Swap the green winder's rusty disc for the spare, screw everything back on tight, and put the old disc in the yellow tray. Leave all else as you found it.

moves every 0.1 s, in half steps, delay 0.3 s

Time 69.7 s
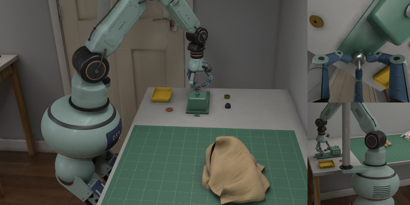C526 R545679656500600500400500498037t500473632i523514633m477513633e494556620

R566504440499522502500
R574526434499524502500
R575536429500526500500
R572536430500526497500
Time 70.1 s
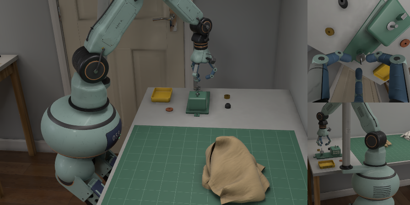C526 R551670650500600500400500506037t500473633i523514633m477513633e491553616

R569538433498524499500
R563544440498520499500
R548546454500516500500
R525540476
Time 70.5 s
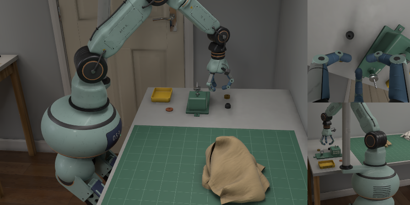C526 R569679633500600500404500527037t500473633i523514633m477513633e504564611

R508526494500502497500
R501512498
hold
hold
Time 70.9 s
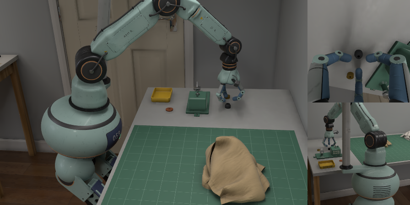C526 R576687627499600500406499534037t500473633i523514633m477513633e510570609

R499500502
hold
R500502500
R500516500
R499530502
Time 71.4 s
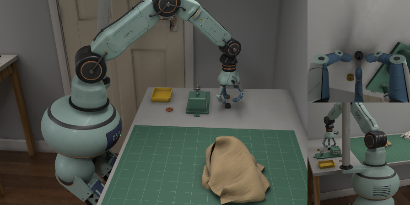C526 R576688627500600500406500534037t500473633i523514633m477513633e510571609

R499534502
R499532502
R500518500
hold
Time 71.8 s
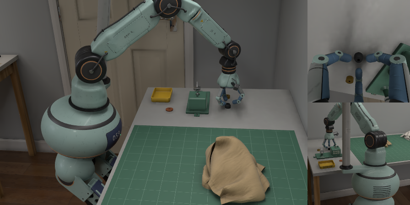C526 R575692627500600500406500534037t500473633i523514633m477513633e512573609

hold
Rt500507500i495496500m505497500
Rt500513500i490493500m511494500
Ri490494500
Rt500500499i497498498m503498498
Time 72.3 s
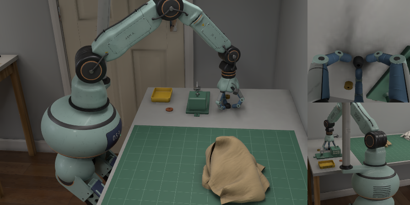C526 R575695627500600500406500534037t500473633i523514633m477513633e513575609

R500502500t500500497i496498495m504497495
hold
R500498500t500504498i495498497m505498497
R500484500
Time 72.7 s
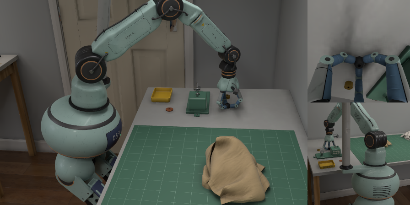C526 R575695627500600500406500534022t500482634i517510634m483510634e513575609

R499470502
R492448506500498500500
R482432516499494502500i495497498
R465436533499488502500
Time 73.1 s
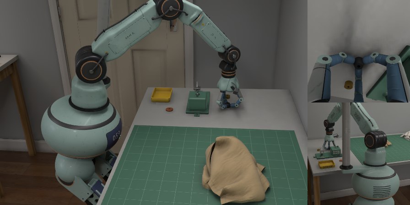C526 R575693627500600500406500534022t500482631i517509632m484509632e512573609

R448448550500482500500
R437458560500480500500
R433464564500478500500
R431466567500476503500
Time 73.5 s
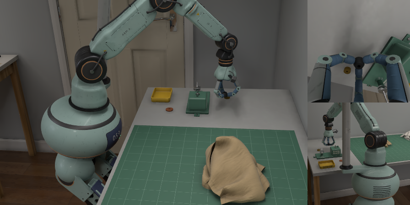C526 R571681631500600500404500529021t500482631i517509632m484509632e506565610

R433470564500478503500
R436476561502480501500
R441486555500480500500
R463508535
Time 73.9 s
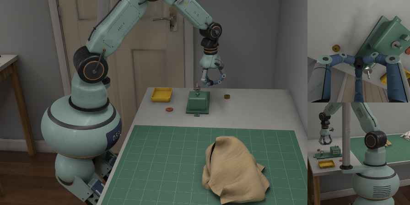C526 R555672647500600500401500511021t500482632i517509632m484509632e494555615

R487522513502496501500
R497518503
R500506500
hold
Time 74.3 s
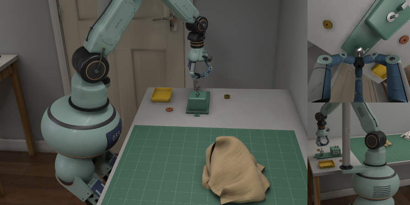C526 R545670656501600499400501500021t500482632i517509632m484509632e490552618

hold
hold
R503504500
R503506500
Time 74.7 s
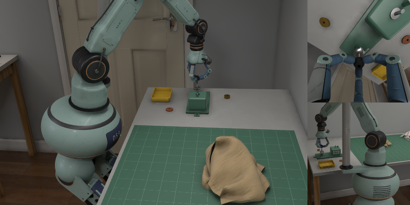C526 R544672656500600500400500499021t500482632i517509632m484509632e491553619

R501510498
R500510500
R500510500
R500510500
R500512500
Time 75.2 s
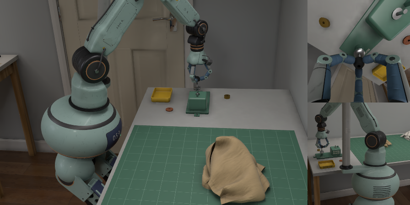C526 R545674656500600500400500499021t500482632i517509632m484509632e492554619

R500512500
R500510500
R500510500
R500512500
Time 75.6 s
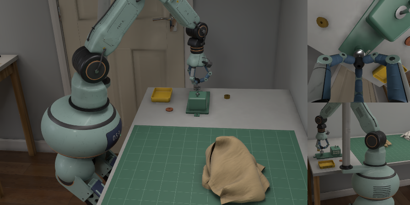C526 R545676656500600500400500499021t500482632i517509632m484509632e493555619

R500512500
R501510498
R501510498
R500512500
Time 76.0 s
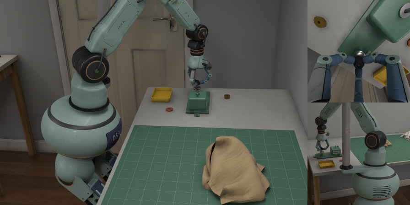C526 R545679656500600500400500499021t500482632i517509632m484509632e494556620

R500508500
R500504500
hold
hold
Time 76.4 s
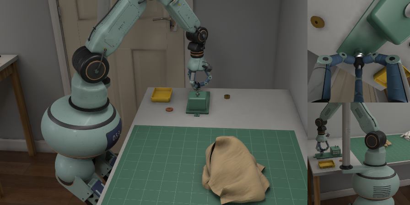C526 R545681656500600500400500499021t500482632i517509632m484509632e495557621

Rt500501499i497499498m502499499
Rt500501500i499500500m501500500
Rt500498500i502501500m498501500
Rt500496500i504502500m496502500
Rt500491502i507504500m493504500
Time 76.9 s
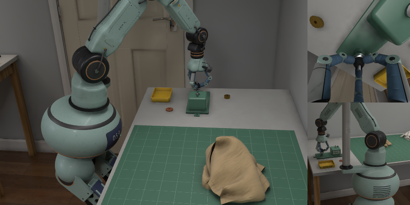C526 R545681656500600500400500499022t500481632i517510632m483510632e495557621

Rt500492501i507504500
Ri504503500
hold
hold
hold
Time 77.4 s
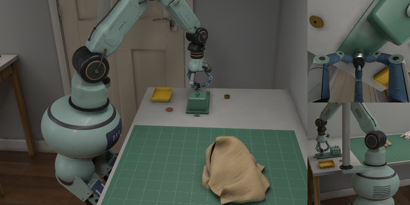C526 R545682656500600500400500499036t500474633i523513632m478513632e495557621

R500492500
R500480500
R500462500
R500442500
R520452498
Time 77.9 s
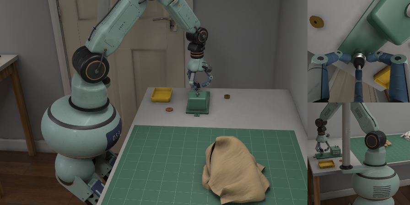C526 R545681656500600500400500499040t500472633i524514632m476514632e495557621

R550484493499504502500
R576514490499508502500
R583532488500508500500
R583540488501508498500
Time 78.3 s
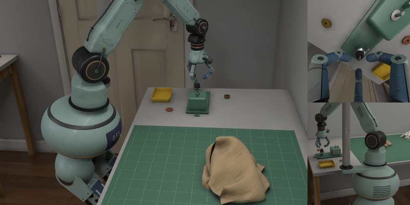C526 R548671656500600500400500500040t500472633i524514632m476514632e493555619

R583542488501508498500
R577544489498506499500
R569546490498506499500
R549542494
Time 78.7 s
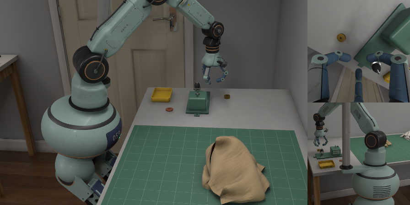C526 R564676654500600500400500505040t500472633i524514632m476514632e502564620

R524534496501502498500
R507522498
R502510501
hold
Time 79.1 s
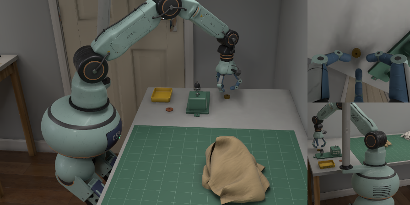C526 R579687652499600500400499509040t500472633i524514632m476514632e513579622

R500500500
hold
R500506500
R499518502
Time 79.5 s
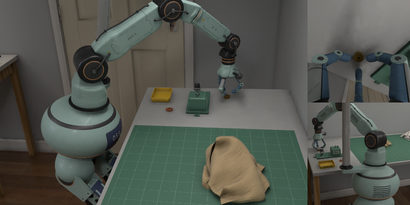C526 R579689652500600500400500510040t500472633i524514632m476514632e513579622

R499526502
R500528500
R500520500
R500510500
hold
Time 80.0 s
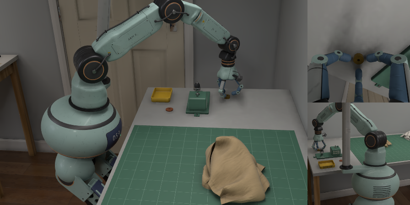C526 R579693652500600500400500510040t500472633i524514632m476514632e514582622

hold
Rt500507500i495497500m505497500
Rt500513500i490494500m510494500
Rm510494500
Rt500500499i499499499m501499499
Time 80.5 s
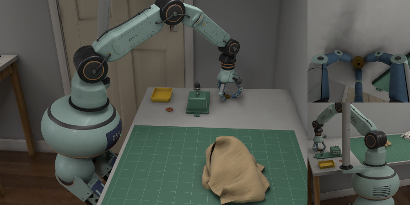C526 R579695652500600500400500510040t500472633i524514632m476514632e515583622

Rt500500498i497498497m503499497
Rt500502496i495497495m505497495
R500498500m506497496
R500484500t500504498i494497497m506497497
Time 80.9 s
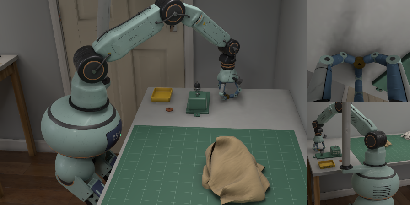C526 R579695652500600500400500510024t500481633i518510633m482510633e515582622

R497468500
R483446502500494500500
R468432504500486500500t500503499
R441436508500474500500
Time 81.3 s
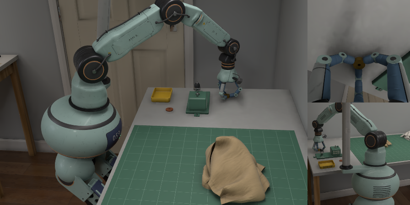C526 R579694652500600500400500510023t500481631i517509631m483509631e514582622

R419446510500464500500
R409452512500460500500
R406454513499458502500
R410462514499460502500
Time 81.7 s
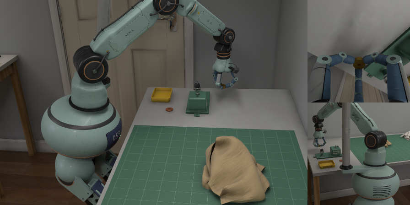C526 R569680653500600500400500495022t500481631i517509631m483509631e504566620

R420472511499466502500
R450496507499478502500
R476518504500490503500
R494518501
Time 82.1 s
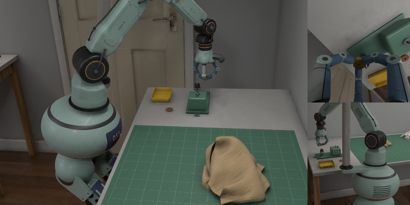C526 R552671655501600500405501468022t500481631i517509631m483509631e494555619

R500506500
R500500500500500500500
hold
hold
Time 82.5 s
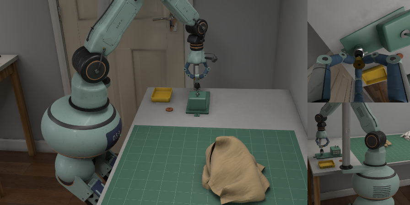C526 R545673656500600500409500459022t500481631i517509631m483509631e491553619

R502502501
R502504501
R502508501
R500510500
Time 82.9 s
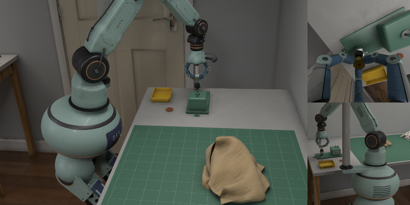C526 R545673656500600500409500459022t500481631i517509631m483509631e491553619

R500510500
R500508500
R500508500
R500510500
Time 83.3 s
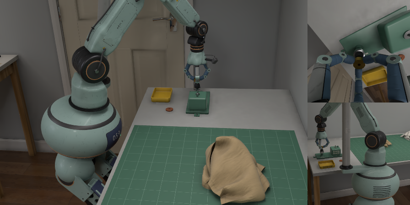C526 R545674656500600500409500459022t500481631i517509631m483509631e492554619

hold
hold
R500500500
hold
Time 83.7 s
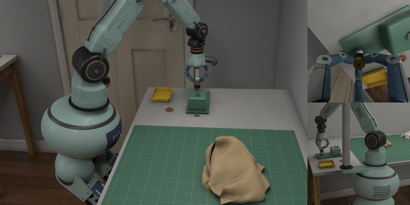C526 R545676656500600500409500459022t500481631i517509631m483509631e493555620

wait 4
R500500500500502500500
R500500500500506500500
R500500500500514500500
R500500500500528500500
R500500500500560500500
R500500500500592500500
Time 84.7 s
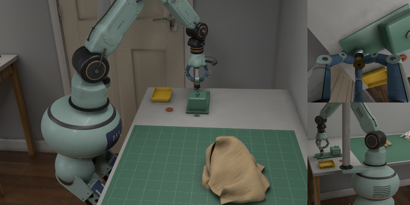C526 R545676656500600500408500462022t500481631i517509631m483509631e493555620

R498500499500606500500
R498500499502610501500
R498500499502610501500
R498500499500610500500
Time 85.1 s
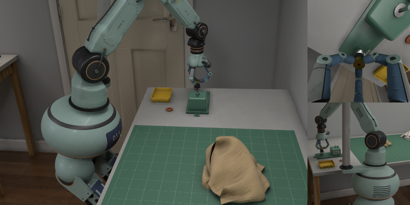C526 R545676656500600500401500513022t500481631i517509631m483509631e493555620

R498502499500610500500i493498497
R498502499500612500500
R498500499500608500500
R498500499502608501500
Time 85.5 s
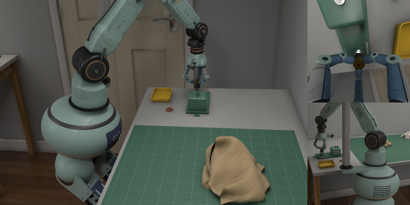C526 R545676656500600500444500583022t500481631i517509631m483509631e493555619

R498502499502610501500
R497502500500610500500
R499502502500612500500
R499502502500610500500m507497497
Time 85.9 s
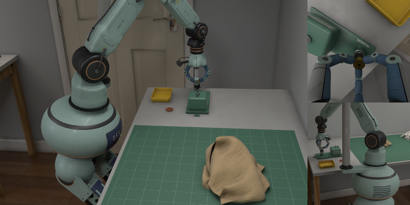C526 R544676656500600500523500597022t500481631i517510631m483510631e492555619

R499500502502610501500
R500502500502612501500
R500502500500610500500
R499502502500608500500i493498496
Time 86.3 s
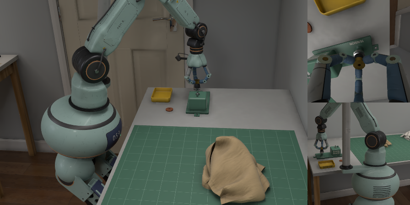C526 R544676656500600500588500548022t500482631i517509631m483510631e492555620

R499502502500610500500
R500502500500608500500m506496497
R500502500500608500500
R500502500500608500500
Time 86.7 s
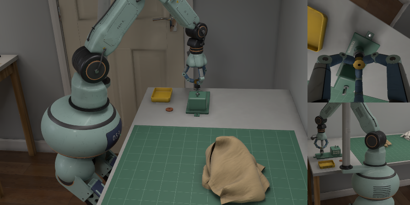C526 R544676656500600500594500467022t500482631i517509631m483510631e492555620

R500502500500608500500
R500502500502610501500
R500502500503610500500
R500502500500610500500
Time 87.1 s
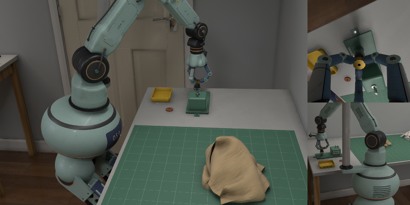C526 R544676657500600499540499408022t500481631i517509631m483510631e493555620

R500502500500596500500
R500502500500580500500
R500500500500550500500
hold
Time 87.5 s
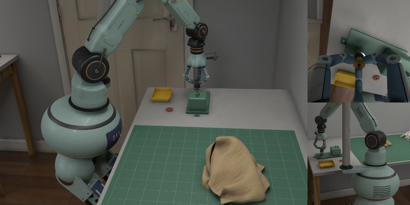C526 R545676657500600500460500408022t500481631i517509631m483509631e493555620

hold
hold
R499502502500498500500t500501499i496499498m503498498
R499502502500494500500t500501500i499500500m501500500
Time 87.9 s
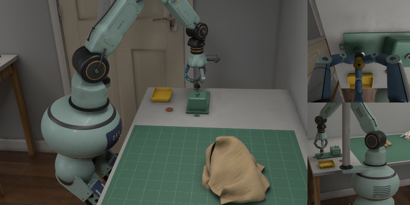C526 R545676656500600500435500424022t500481631i517509631m483509631e493555620

R498502499500486500500t500498500i502501500m498501500
R498502499500472500500t500497500i503502500m497502500
R498502499500438500500t500497500
R498500499500408500500
R500498500498394499500t500498500
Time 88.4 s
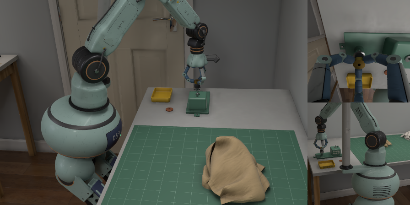C526 R545676656500600500439500421024t500480631i518510631m483510632e493555620

R500500500498390499500t500498501i501501501m499501501
R500500500500390500500
R500500500500390500500
R502500501500390500500
